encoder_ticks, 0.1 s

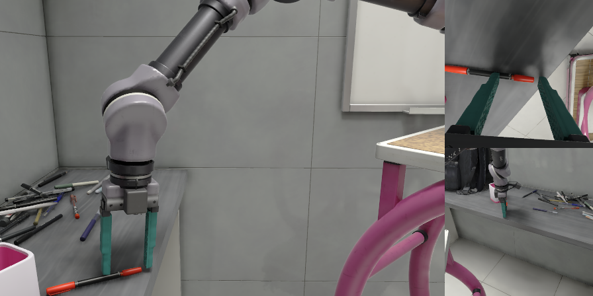R joints -47 70 28 74 -52 47 -93, 547 540 23, 2 9 -100, -22 -97 -9, 57. Camera 8 790 350, 75 -63 -23, -64 -77 0
1518,2845,2367,2890,1456,2578,995,57

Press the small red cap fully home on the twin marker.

1511,2855,2360,2884,1453,2574,1001,47
